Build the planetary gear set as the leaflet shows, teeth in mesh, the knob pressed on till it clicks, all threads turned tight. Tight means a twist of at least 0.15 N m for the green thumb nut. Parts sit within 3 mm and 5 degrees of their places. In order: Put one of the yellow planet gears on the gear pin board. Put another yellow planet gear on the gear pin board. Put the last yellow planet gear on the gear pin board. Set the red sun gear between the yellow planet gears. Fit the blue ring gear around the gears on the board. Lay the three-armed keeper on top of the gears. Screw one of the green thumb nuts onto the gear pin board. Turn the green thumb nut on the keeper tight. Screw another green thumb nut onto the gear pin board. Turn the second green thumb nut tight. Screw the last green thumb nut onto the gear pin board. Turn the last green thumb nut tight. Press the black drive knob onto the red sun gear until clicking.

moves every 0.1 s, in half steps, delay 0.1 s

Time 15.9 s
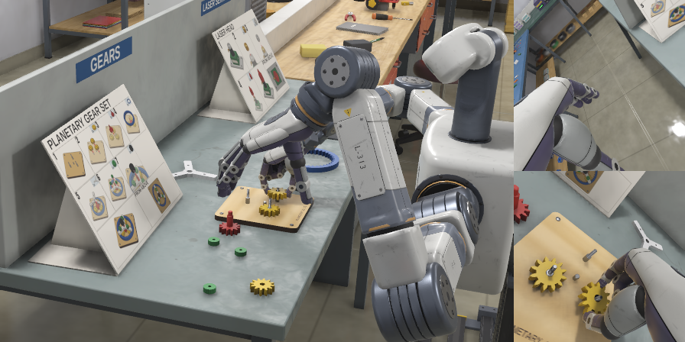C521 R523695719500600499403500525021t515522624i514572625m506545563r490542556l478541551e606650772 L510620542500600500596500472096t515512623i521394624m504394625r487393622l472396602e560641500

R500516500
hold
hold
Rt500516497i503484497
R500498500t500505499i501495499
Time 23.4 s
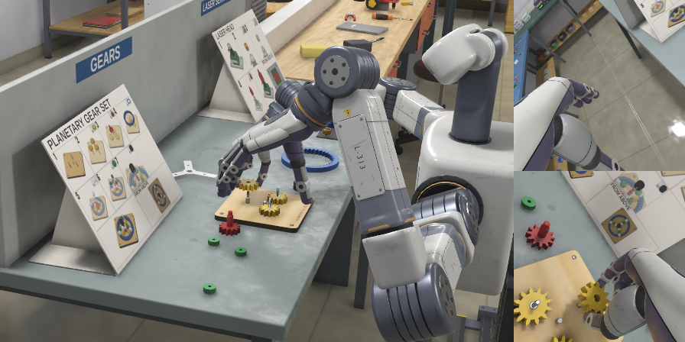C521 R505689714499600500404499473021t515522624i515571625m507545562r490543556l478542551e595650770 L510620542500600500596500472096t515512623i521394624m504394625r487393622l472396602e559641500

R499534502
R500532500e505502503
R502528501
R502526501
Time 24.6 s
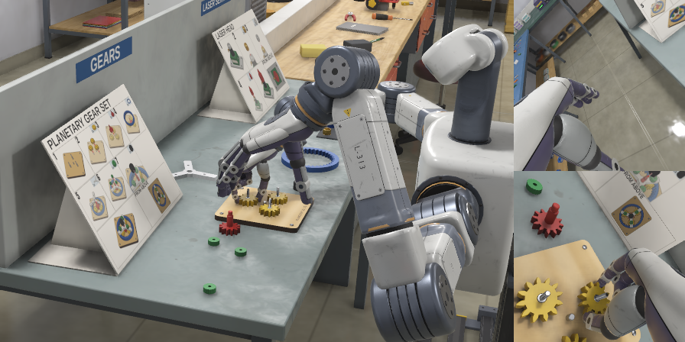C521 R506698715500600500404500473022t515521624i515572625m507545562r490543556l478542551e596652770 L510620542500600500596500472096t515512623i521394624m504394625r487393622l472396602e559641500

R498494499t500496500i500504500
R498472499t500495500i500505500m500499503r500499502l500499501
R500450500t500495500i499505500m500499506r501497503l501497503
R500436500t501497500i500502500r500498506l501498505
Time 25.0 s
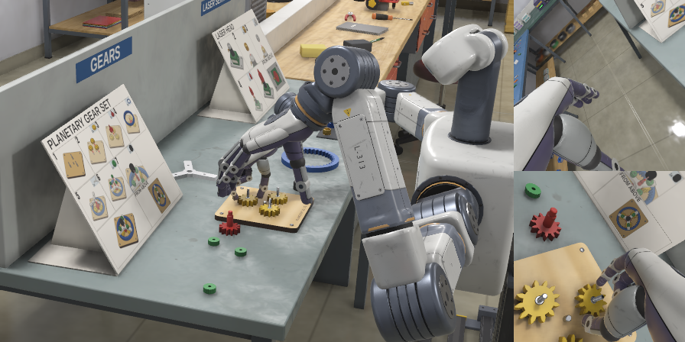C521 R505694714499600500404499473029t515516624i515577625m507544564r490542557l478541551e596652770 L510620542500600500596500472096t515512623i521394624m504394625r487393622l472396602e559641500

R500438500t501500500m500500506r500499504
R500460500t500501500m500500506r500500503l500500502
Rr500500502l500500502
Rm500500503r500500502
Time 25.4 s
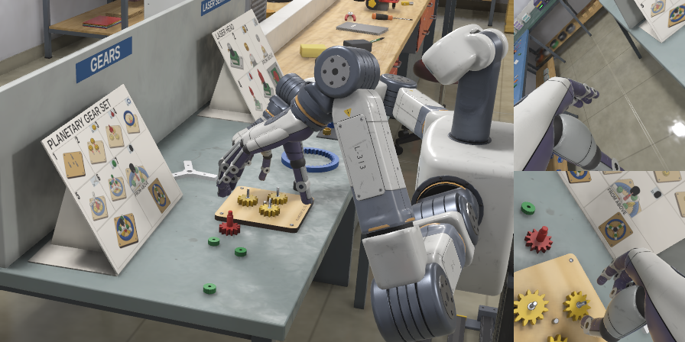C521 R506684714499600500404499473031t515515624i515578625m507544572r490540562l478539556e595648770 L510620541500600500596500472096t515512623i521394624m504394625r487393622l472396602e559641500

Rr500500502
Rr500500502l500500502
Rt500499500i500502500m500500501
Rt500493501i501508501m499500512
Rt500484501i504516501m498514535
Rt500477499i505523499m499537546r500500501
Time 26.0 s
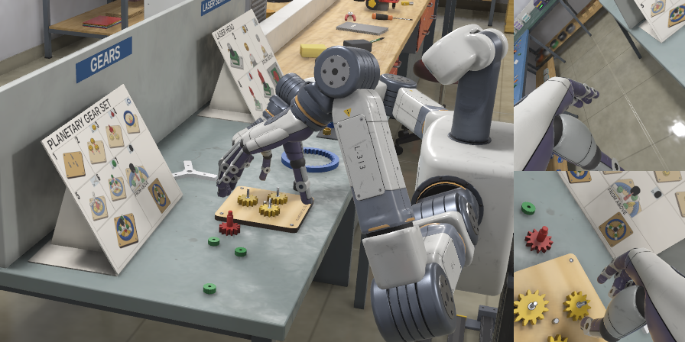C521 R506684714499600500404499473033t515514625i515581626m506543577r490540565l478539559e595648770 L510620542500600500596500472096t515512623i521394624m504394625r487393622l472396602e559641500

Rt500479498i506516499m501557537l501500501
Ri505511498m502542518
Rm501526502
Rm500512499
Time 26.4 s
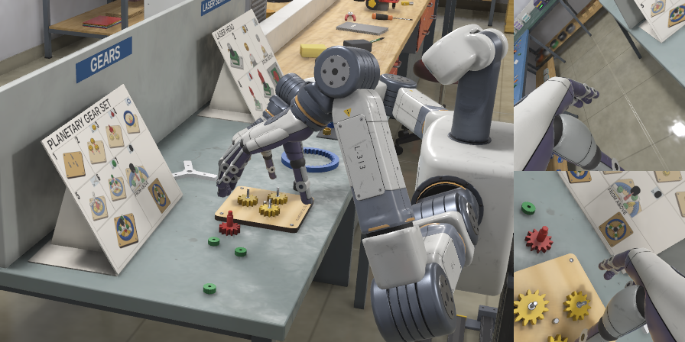C521 R506684714499600500404500473096t515488623i523605625m506597627r490540566l479539560e595648770 L510620542500600500596500472096t515512623i521394624m504394625r487393622l472396602e559641500

hold
hold
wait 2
R499500497500502500500t500503501i500498501m500499500
R494498480500512500500t500517502i500488501m500488500
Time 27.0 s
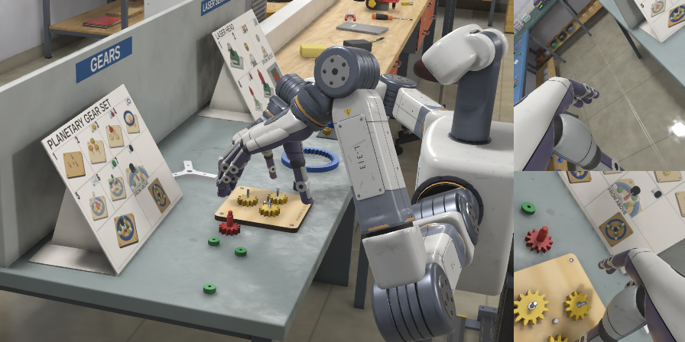C521 R506684714499600500404499473096t515488623i523605625m506606625r490540566l479539560e595648770 L510620542500600500596500472096t515512623i521394624m504394625r487393622l472396602e559641500

R487498454500526500500
R477500423501544498500i500490500m500489500
R473500400500560500500t500509499i500491499m500488500
R469498390500566500500t500510500i500490500m500488500
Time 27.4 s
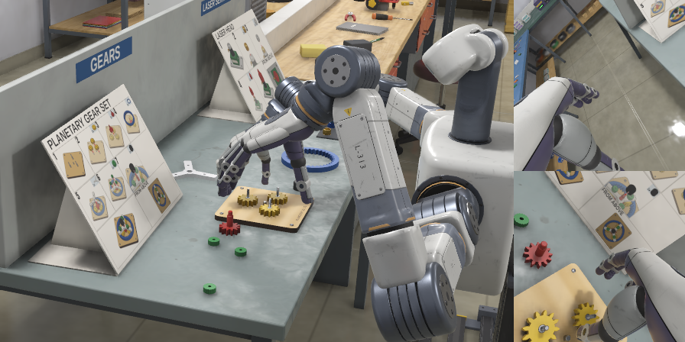C521 R503684706500600500400500490074t515504625i523592626m506594625r490540566l479539560e586647767 L510620542500600500596500472096t515512623i521394624m504394625r487393622l472396602e559641500

R470498392500564500500t500512500i500490500m500488500
R475500413502552501500t500511500i500488500m500488500
R485500439502536501500t500509500i500489500m500488500
R492500470500520500500t500509500i500488500m500488500
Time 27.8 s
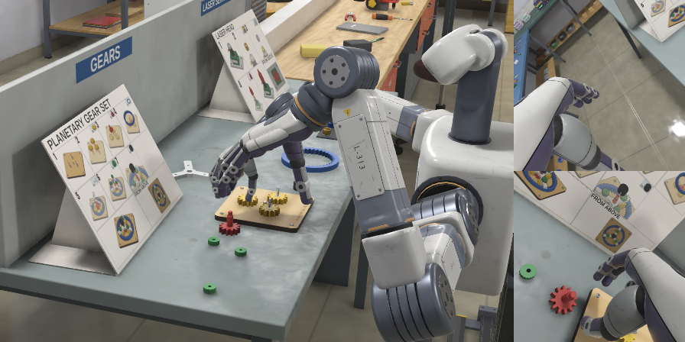C521 R497684685500600500406500533048t515516625i523579626m506579626r490540566l479539560e561644750 L510620541500600500596500472096t515512623i521394624m504394625r487393622l472396602e559641500

R498500490t500509500i500494500m500495500
Rt500504500i500494500m500494500
Rt500504500
Rt500505499i500495499m500496499l500500499
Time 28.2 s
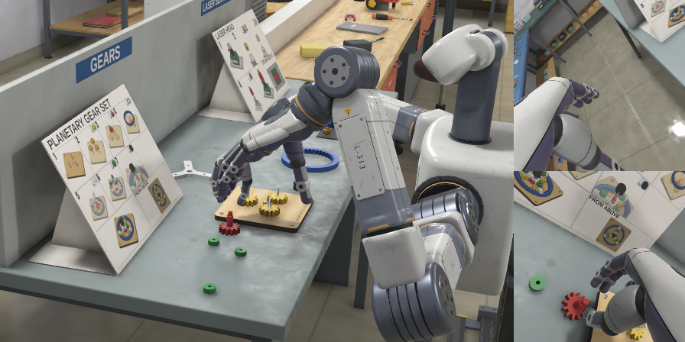C521 R496684681500600500409500541028t515526625i523568626m506569626r490540566l479539560e556643746 L510620542500600500596500472096t515512623i521394624m504394625r487393622l472396602e559641500

R500510500i500497499
R501528503t500501500i501500500m501500500l500500501
R502542501t500498500i500501500m500501500l500500501
R503544499
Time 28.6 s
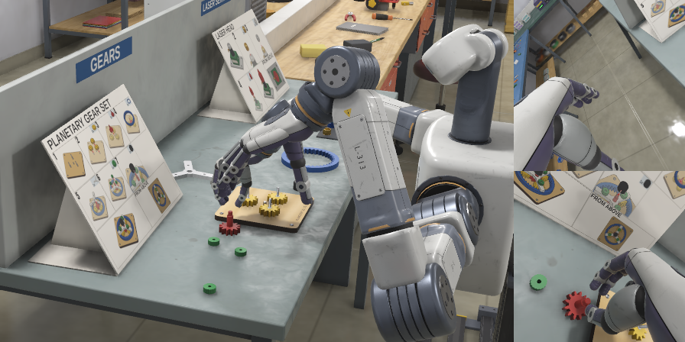C521 R496687681500600500409500541019t515530624i524564625m506565625r490540566l479539559e556644746 L510620541500600500596500472096t515512623i521394624m504394625r487393622l472396602e559641500

R503538499t500499500
R500528500
R500518500
hold
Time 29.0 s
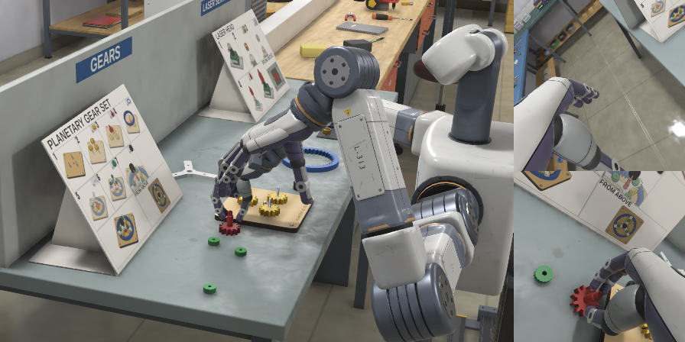C521 R497694681500600500409500541022t515528624i523565625m506566625r490540566l479539560e556648746 L510620542500600500596500472096t515512623i521394624m504394625r487393622l472396602e559641500

hold
hold
R500500500t500505500i500496500m500496500
R497500501
Rt500505500m500496500
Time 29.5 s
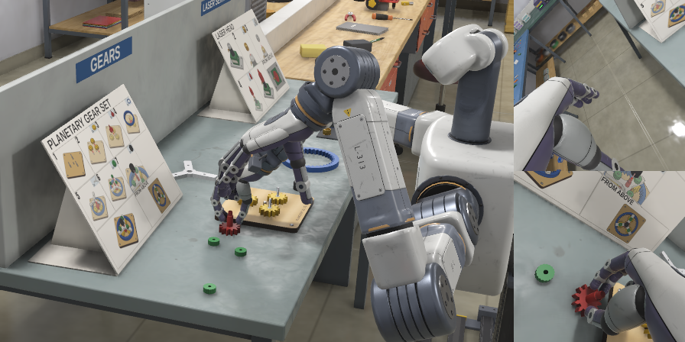C521 R497695681500600500409500541021t515529624i523564625m506565625r490540566l479539560e556649746 L510620542500600500596500472096t515512623i521394624m504394625r487393622l472396602e559641500

R497502501t500504500i500496500m500496500
Rt500504500i500496500m500496500
R497500501t500504500i500496500m500496500
Rt500501500i500496500m500496500
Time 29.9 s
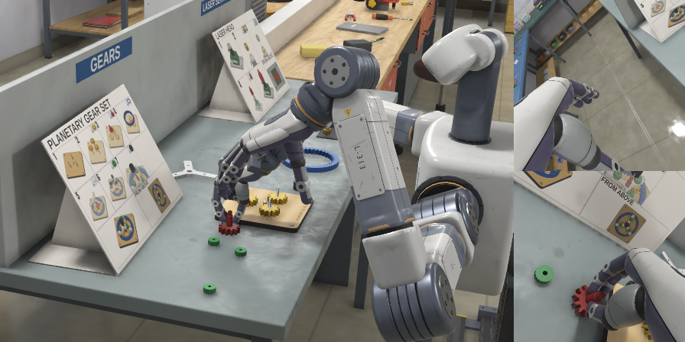C521 R496696681500600500409500541010t515535624i523559625m506560625r490540566l479539560e556649746 L510620542500600500596500472096t515512623i521394624m504394625r487393622l472396602e559641500

R500498500t500499500i500501500m500495500
R500498500t500505498i500499499m500499499l500500499
R500492500t501510497i499497499m500499499r500500498l500500498
R500474500t501511497r500500497l501500497
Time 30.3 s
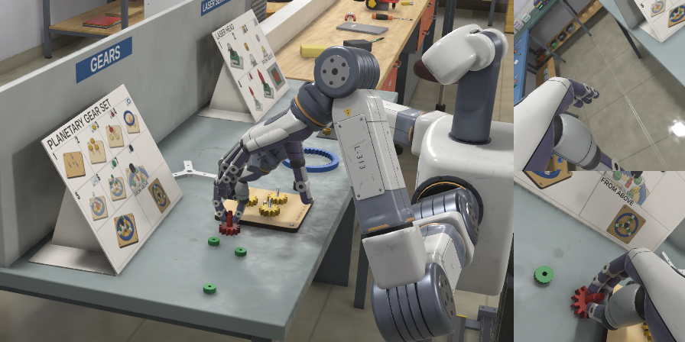C521 R496695681500600500409500541009t515533625i524558625m506557626r490540566l479539560e556649746 L510620542500600500596500472096t515512623i521394624m504394625r487393622l472396602e559641500

R501454503500502500500t501508498i499496499m500497499r500500497
R509442513500510500500i499495498m500496498r500500497l501501497
R521442530500518500500r500500497
R536454555500530500500r500500497l500500498
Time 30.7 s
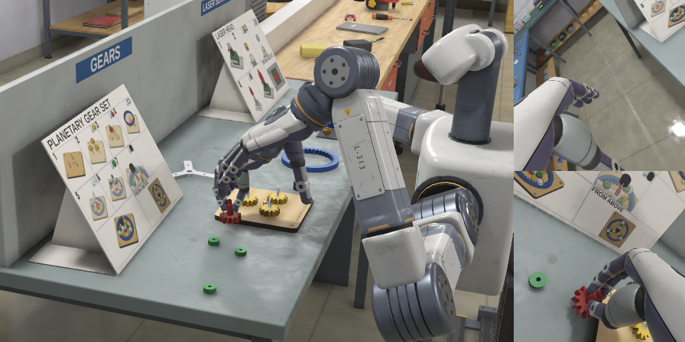C521 R497687682500600500410500543006t515537624i524558625m506558625r490540563l479539557e556645746 L510620542500600500596500472096t515512623i521394624m504394625r487393622l472396602e559641500

R549470574500540500500t501508498r500500497l500500498e544466539
R556486587500546500500t501509497l500500498e557448543
R558496588500548500500t501510497i499495498m500496498r500501497l500501498e561438538
R554504582501546498500i499494498l500501498e560446533
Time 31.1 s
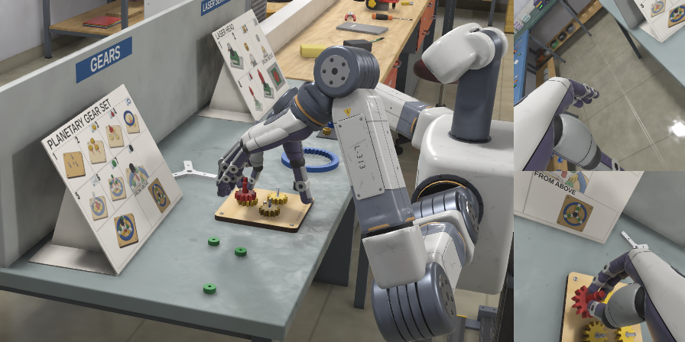C521 R506680696499600500424500565006t515537624i523558625m506558625r490540559l479540554e565637753 L510620542500600500596500472096t515512623i521394624m504394625r487393622l472396602e560641500

R548510572501540498500t501510497e552458525
R530524548501526498500r499501499l500501499e531484515
R516530523501514498500
R505522507
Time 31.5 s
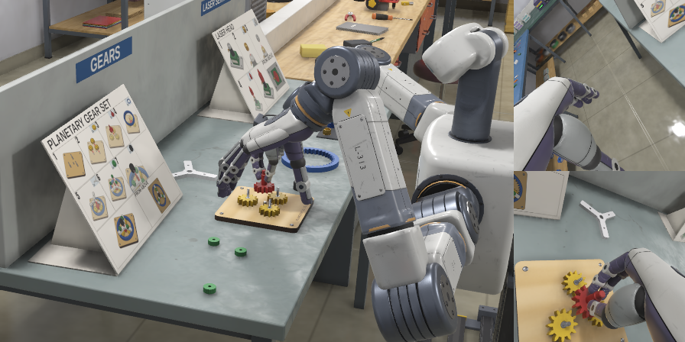C521 R515682710499600500443500582006t515537624i524558625m506558625r490541557l478541552e575629759 L510620542500600500596500472096t515512623i521394624m504394625r487393622l472396602e560641500

Rr500502499
hold
hold
hold
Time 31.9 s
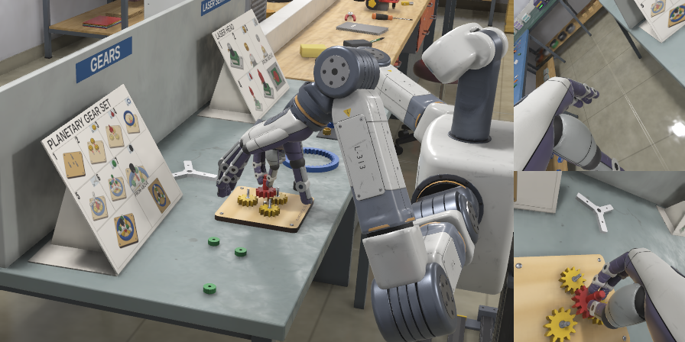C521 R516685711500600500447500585006t515537624i524558625m506558625r490542556l478542551e575630759 L510620542500600500596500472096t515512623i521394624m504394625r487393622l472396602e560641500

R498508499501508503500
R499516497504514506500e486494491
R502522496503512508500e489488490
R502522496503506508500e493490492
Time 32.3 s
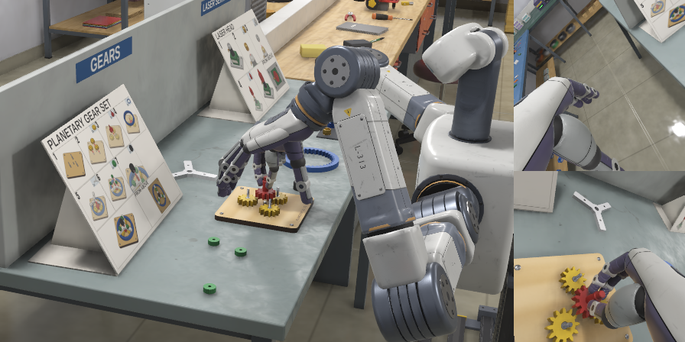C521 R516687711498600501451498587006t515537624i524558625m506558625r490543556l478542551e574630758 L510620542500600500596500472096t515512623i521394624m504394625r487393622l472396602e560641500

R503524499e494500495
R499524502
R499516502500502500500
R500506500
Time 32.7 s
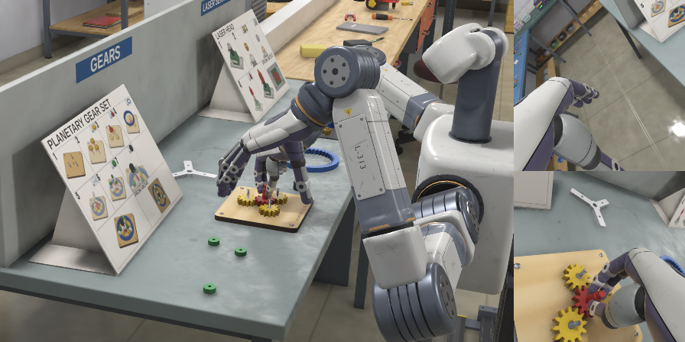C521 R516692711495600503453495588006t515537624i524558625m506558625r490543556l478542551e572629757 L510620542500600500596500472096t515512623i521394624m504394625r487393622l472396602e560641500

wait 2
R500502500
hold
Rt502508498i499496499m500497499
R500500500499500497500t501503499i500499499m500499499
R499500502497500496500t500499500i500501500m500501500
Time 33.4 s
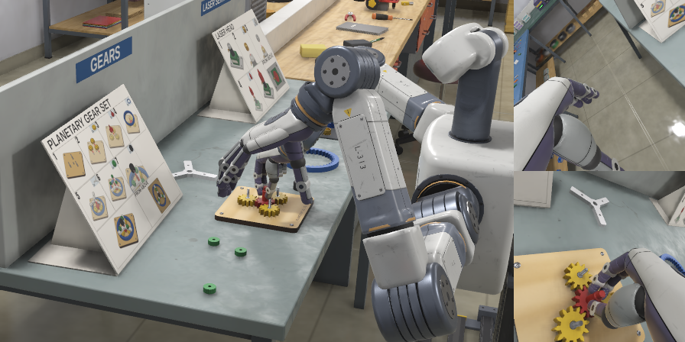C521 R516693711495600503454495589006t515537624i524558625m506558625r490543556l478542551e572630757 L510620542500600500596500472096t515512623i521394624m504394625r487393622l472396602e560641500

R497498501497500496500t500497500i500503500m500503500
R497494501497500496500t500495500i500505500m500505500
R498478499498500495500t500488500i500511500m500511500r500498503l500499502
R501460503498500495500t500491500i500507500m500508500r500498506l501498505
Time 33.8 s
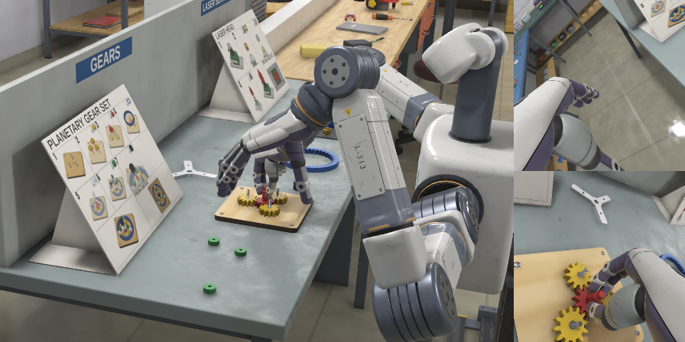C521 R516692711497600501454497589010t515535624i524560625m506560625r490543556l478542551e572630757 L510620542500600500596500472096t515512623i521394624m504394625r487393622l472396602e560641500

R504454511r500499504l500499504
R506458525r500500502
R514472558r500500502l500500502
R522486593500502500500
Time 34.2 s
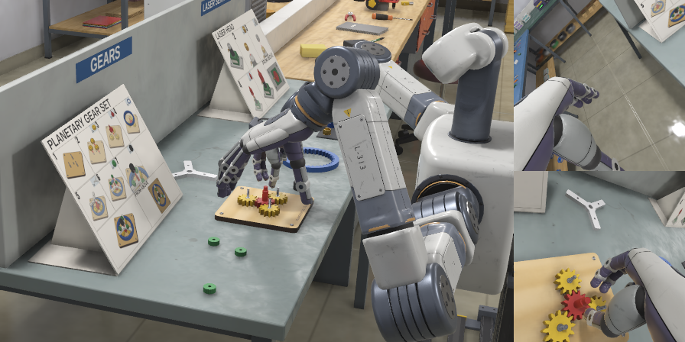C521 R516685713500600500454500589028t515525624i524568625m507569625r490541561l478540556e576626758 L510620541500600500596500472096t515512623i521394624m504394625r487393622l472396602e560641500

R529496619500504500500r500500502
R533498629500504500500r500500502l500500502
R534500632500504500500r500500502e613532537
R534500632500504500500r500500502e610530526
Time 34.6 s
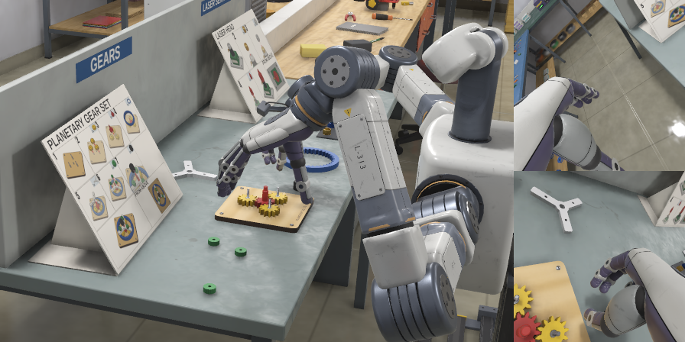C521 R522682736500600500456500590029t515525624i524568625m507569625r490541563l478540558e596631768 L510620542500600500596500472096t515512623i521394624m504394625r487393622l472396602e560641500

R532500631500504500500l501500501
R532500631502504501500r500499501
R534500632502504501500r500499501l501499501
R534500632502504501500
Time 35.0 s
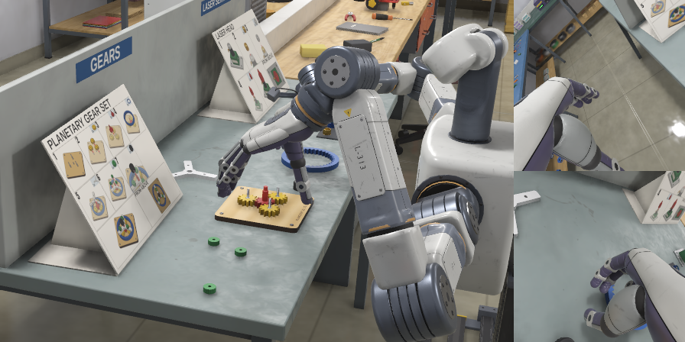C521 R529682763500600499458501591029t515525624i524568625m507569625r490541565l479540559e617638772 L510620542500600500596500472096t515512623i521394624m504394625r487393622l472396602e560641500

R533500634502504501500
R532500631500504500500
R531500628500504500500
R530504621502504501500
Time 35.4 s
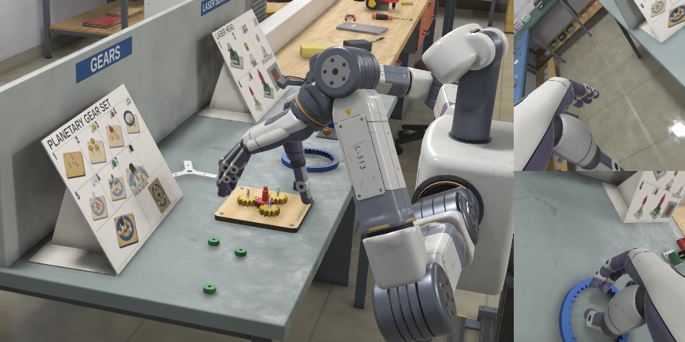C521 R536682790500600499460501592029t515525624i524568625m507569625r490540566l479539560e629645772 L510620542500600500596500472096t515512623i521394624m504394625r487393622l472396602e560641500

R523512591
R515522561502502501500
R506534529
R500540509
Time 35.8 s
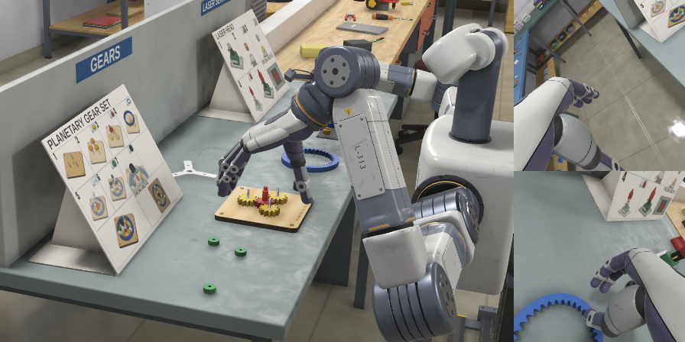C521 R541684810500600499462501593029t515525624i524568625m507569625r490540566l479539560e632647772 L510620542500600500596500472096t515512623i521394624m504394625r487393622l472396602e560641500

R498528499
hold
hold
hold
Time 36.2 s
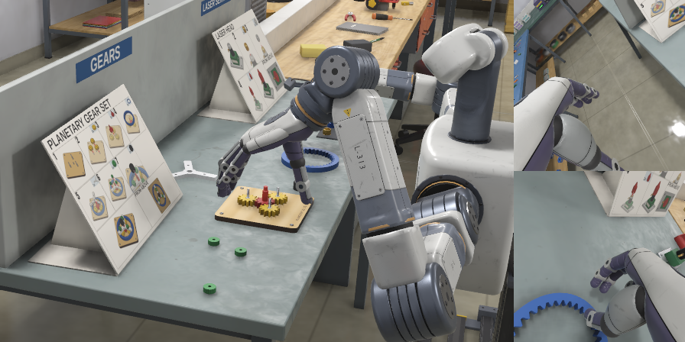C521 R541690812500600500462500593029t515525624i524568625m507569625r490540566l479539560e633647772 L510620542500600500596500472096t515512623i521394624m504394625r487393622l472396602e560641500

R497518496
R496538494
R498546495500498500500
R500540496
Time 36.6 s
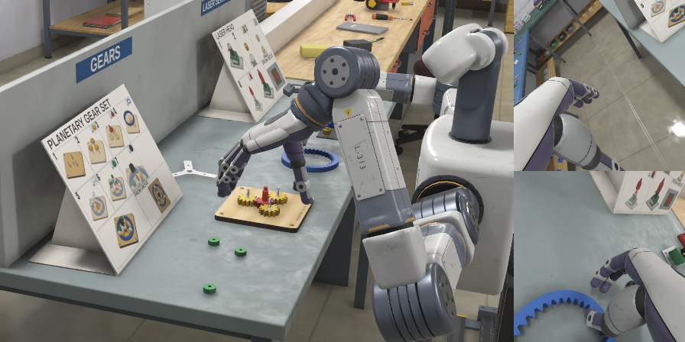C521 R541694811500600500462500593029t515525624i524568625m507569625r490540566l479539560e633648772 L510620542500600500596500472096t515512623i521394624m504394625r487393622l472396602e560641500

R501532498
R501524498
hold
R500504500
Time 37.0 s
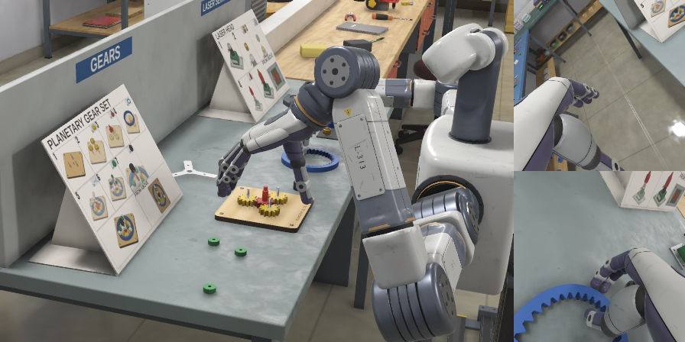C521 R541701810500600500462500592029t515525624i524568625m507569625r490540566l479539560e633648772 L510620542500600500596500472096t515512623i521394624m504394625r487393622l472396602e560641500

hold
R500500500
hold
Rt500505500i500496500m500496500
R499500502
R499500502501500498500i500496500m500496500
R499500502t500504500i500496500m500496500
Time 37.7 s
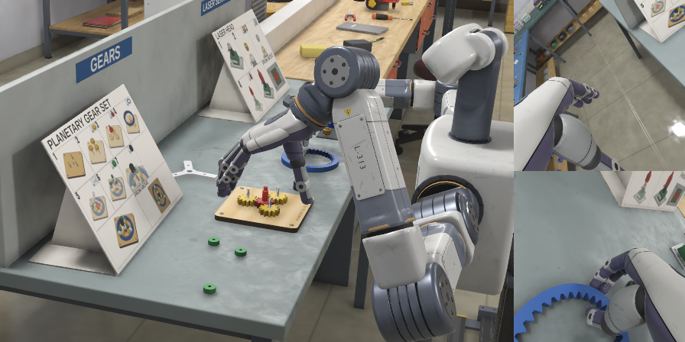C521 R541701811500600500462500592022t515528624i524565625m507566625r490540566l479539560e633648772 L510620542500600500596500472096t515512623i521394624m504394625r487393622l472396602e560641500

R501500503t500504500i500496500m500496500
R500500504i500496500m500496500
Rt500504500i500495500m500496500
R499498502t500499500i500501500m500495500
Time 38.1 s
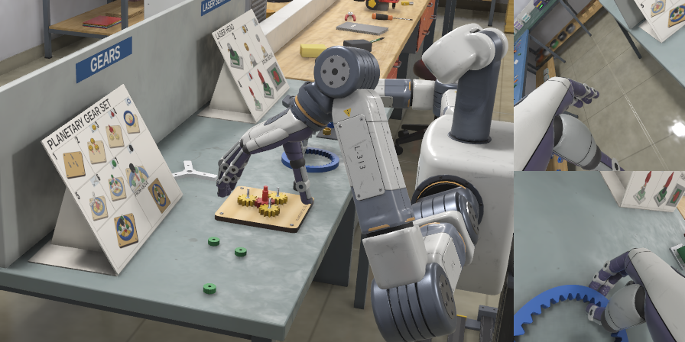C521 R541701811500600500462500592015t515532624i524562625m507562625r490540566l479539560e633648772 L510620542500600500596500472096t515512623i521394624m504394625r487393622l472396602e560641500

Rt501505498i499498499m500498499
R500496500t502516495i498493497m499495497r500500498l500500498
R499484497t503526490i498488496m499491495r500500497
R499466497t503528489i498487495m499488494l501500497
R495446487t503526489r500500497l501501497
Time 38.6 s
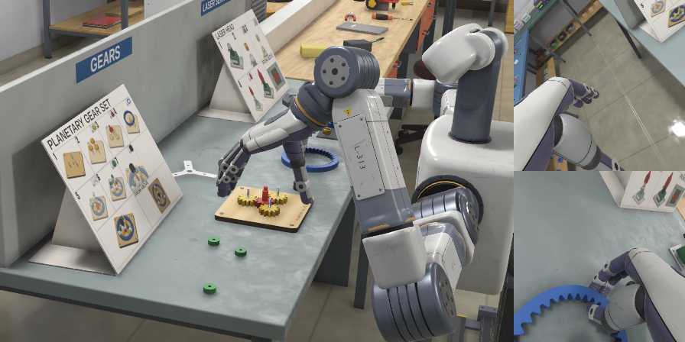C521 R541700811500600500462500592012t515533624i523560625m506560625r490540564l479539558e633648772 L510620542500600500596500472096t515512623i521394624m504394625r487393622l472396602e560641500

R491430473500502500500i498487495r500500497
R482428454r500500497l500500498e487482500
R477438438500502500500r500500497l500500498e479478501
R474452425500504500500e473476500
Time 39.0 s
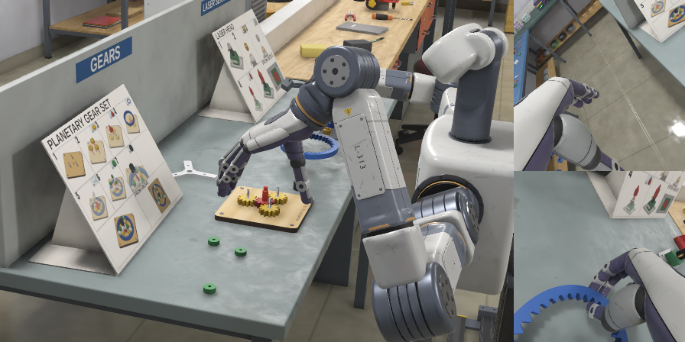C521 R540689808500600500463500593011t515534624i524560625m506560624r490540561l479540556e631646772 L510620542500600500596500472096t515512623i521394624m504394625r487393622l472396602e560641500

R474466421r500501497l500501498
R469474416498504499500
R467484415498504499500
R468490414498504499500t502526489r500501499l500501498
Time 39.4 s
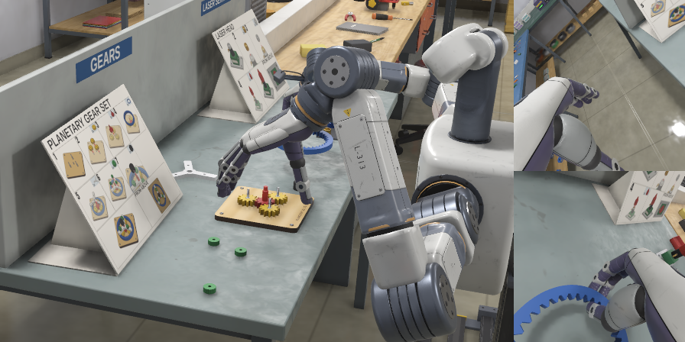C521 R533679790500600501465499594011t515534624i524560625m506560624r490541558l479540553e625642773 L510620542500600500596500472096t515512623i521394624m504394625r487393622l472396602e560641500

R468492414498504499500
R470496415498504499500
R468498414500504500500r499501499l500501499
R469498412500504500500
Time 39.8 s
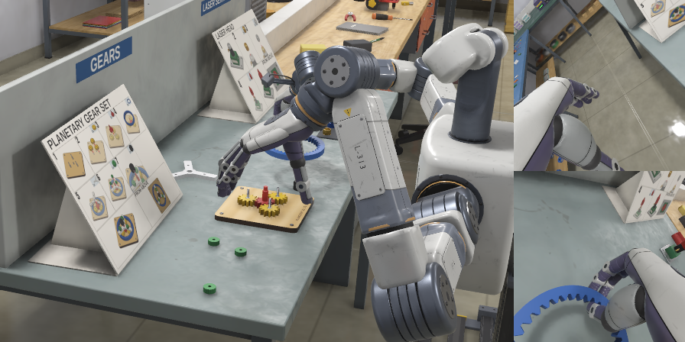C521 R527677772500600500468500595011t515534624i524560625m506560624r490541557l478541551e615637772 L510620542500600500596500472096t515512623i521394624m504394625r487393622l472396602e560641500

R469498412498504499500e434470486
R470500415498504499500e431470482
R470500415498504499500e430474480
R470504415498504499500e426474473
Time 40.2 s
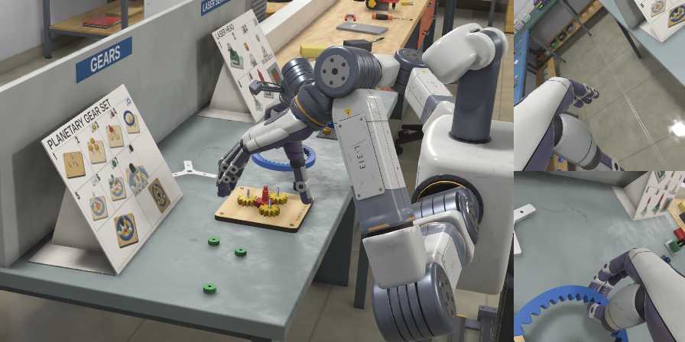C521 R520677754500600501471499596011t515534624i524560625m506560624r490542556l478542551e601632770 L510620542500600500596500472096t515512623i521394624m504394625r487393622l472396602e560641500

R471508417500504500500e427482472
R472514424500504500500e430490471
R474526430e434496471
R480536446498502499500
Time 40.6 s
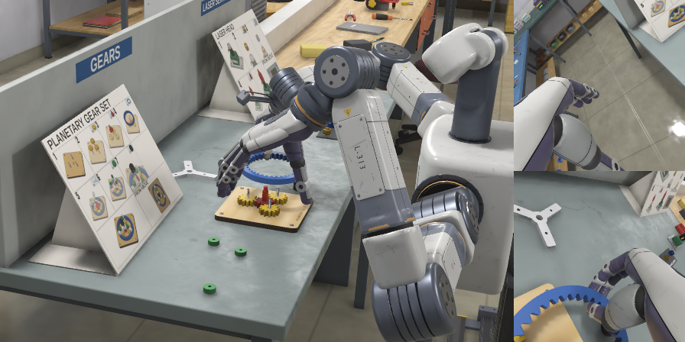C521 R514679737500600501474499596011t515534624i524560625m506560624r490542556l478542551e586628764 L510620542500600500596500472096t515512623i521394624m504394625r487393622l472396602e560641500

R488544465
R494536484
R498518495
hold
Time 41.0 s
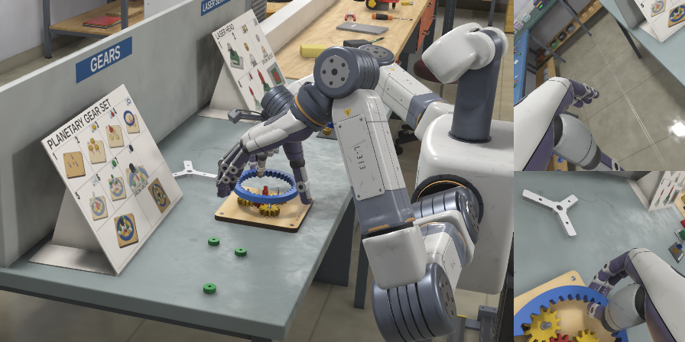C521 R511687729500600500475500597011t515534624i524560625m506560624r490542556l478542551e578630760 L510620542500600500596500472096t515512623i521394624m504394625r487393622l472396602e560641500

hold
R501508498
R501518498498502499500
R501526498
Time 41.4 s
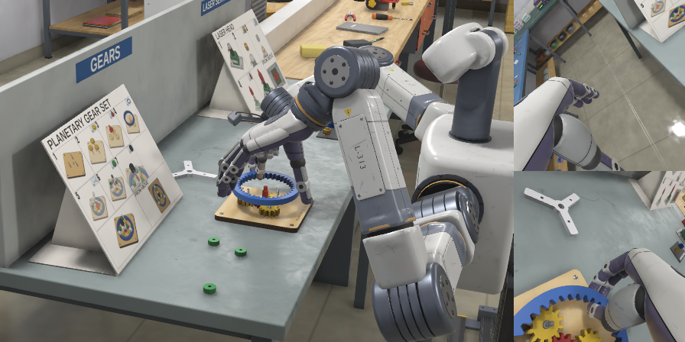C521 R511688728500600500475500597011t515534624i524560625m506560624r490542556l478542551e578630760 L510620542500600500596500472096t515512623i521394624m504394625r487393622l472396602e560641500

R500526500
R500528500
R500526500
R500526500
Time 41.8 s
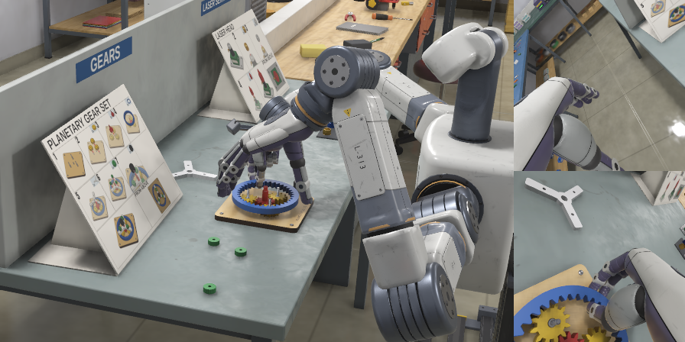C521 R511694728500600500475500597011t515534624i524560625m506560624r490542556l478542551e577632760 L510620542500600500596500472096t515512623i521394624m504394625r487393622l472396602e560641500

R500524500
R500516500
hold
hold
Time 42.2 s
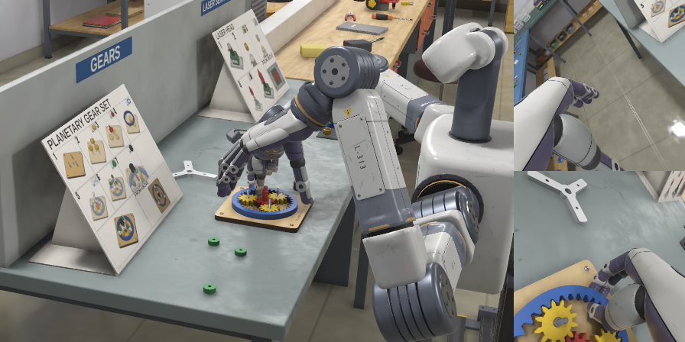C521 R511698728500600500475500597011t515534624i524560625m506560625r490542556l478542551e576635761 L510620542500600500596500472096t515512623i521394624m504394625r487393622l472396602e560641500

Rt502519493i498490496m500491496r500501500
R500500500t501507498i499496499m500497499
R500498500t500499500i500501500m500501500r500499500
R500494500t500497500i500503500m499503500r500499500
R500478500t500496500i500505500m500505500
